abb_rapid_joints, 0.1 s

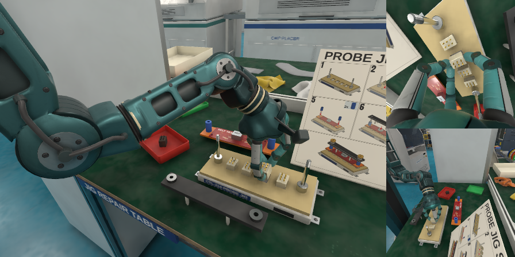R joints 30 4 97 -30 -61 -139, 410 -260 66, 9 -16 -98, -41 90 -18, 22, tips 0 -9 152, 34 19 155, -9 5 152. Torso joints 765. Base. Camera 9 -303 408, 73 42 -53, 46 -89 -8
MoveAbsJ [29.7,4.3,97.3,-30.4,-60.7,-138.8], vmax, fine, tool0;
g_MoveTo 21.8;
Set_thumb [0.0,-8.9,152.4];
Set_index [33.6,19.4,154.8];
Set_middle [-8.7,5.0,152.0];
Set_torso [765.1];
Set_base [0.0,0.0,0.0];

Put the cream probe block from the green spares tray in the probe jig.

MoveAbsJ [32.1,3.8,97.4,-25.2,-58.3,-142.4], vmax, fine, tool0;
g_MoveTo 7.2;
Set_thumb [0.0,-7.7,151.8];
Set_index [29.4,16.5,153.9];
Set_middle [-6.2,3.9,150.8];
Set_base [-0.1,0.0,0.0];
